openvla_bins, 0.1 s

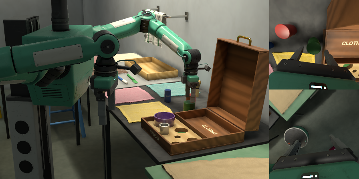R -81 70 1166, 1 95 30, -16 30 -94, 110. L 277 39 1966, 1 96 29, 16 29 -94, 75. Base. Camera 732, -1 -95 -30

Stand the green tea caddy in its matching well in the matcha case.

128 128 128 128 128 128 255 128 129 128 128 128 128 174 128 128 128
